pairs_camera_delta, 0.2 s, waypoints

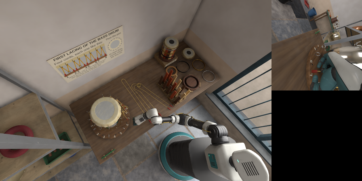R 2 275 1308, -40 5 92, -70 63 -34, 13, tips 18 27 106, 17 66 107, 6 43 74, -10 40 66, -22 39 59. Base. Camera 1405, 3 -38 -92

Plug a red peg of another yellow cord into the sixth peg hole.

position x=+17 y=+1 z=+7 rotation rx=-6.2 ry=+7.2 rz=-4.3 grip=+1 thumb thumb_x=+0 thumb_y=+0 thumb_z=+0 index index_x=+0 index_y=+0 index_z=+0 middle middle_x=+0 middle_y=+0 middle_z=+0 ring ring_x=+0 ring_y=+0 ring_z=+0 little little_x=+1 little_y=+0 little_z=+0 | base forward=+0 left=+0 turn_left=+0.0
